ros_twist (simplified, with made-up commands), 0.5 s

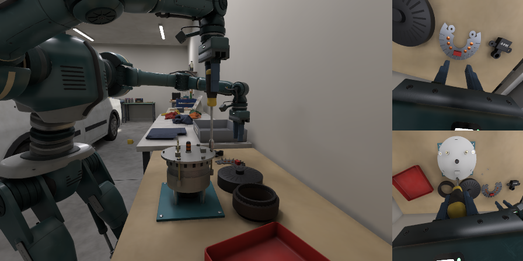R 504 34 342, 1 1 -100, -51 86 1, 29. L 574 338 134, 0 0 -100, -46 89 0, 38. Base. Camera 595 -518 327, -24 95 -19, 97 24 0

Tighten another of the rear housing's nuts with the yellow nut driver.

right_twist: {linear: {x: 0.001, y: 0.000, z: -0.013}, angular: {x: -0.01, y: 0.01, z: 0.00}}
right_gripper: {position: 0.000}
left_twist: {linear: {x: 0.000, y: 0.000, z: 0.000}, angular: {x: 0.00, y: 0.00, z: 0.00}}
left_gripper: {position: 0.038}
cmd_vel: {linear: {x: 0.000, y: 0.000}, angular: {z: 0.000}}
